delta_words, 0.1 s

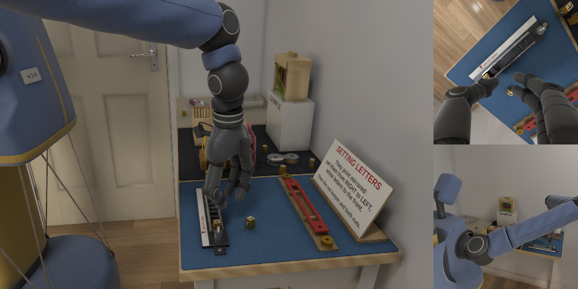R 26 404 617, 2 100 6, 61 -6 79, 26, tips 0 -25 176, 15 24 178, -15 24 178. Base. Camera 481, 0 41 91, 100 0 0

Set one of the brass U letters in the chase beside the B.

R right 25 up 4 away 26 tipnear 2 ccw 18 tipright 3 open 2t500499500i500501500m500501500 B500500500
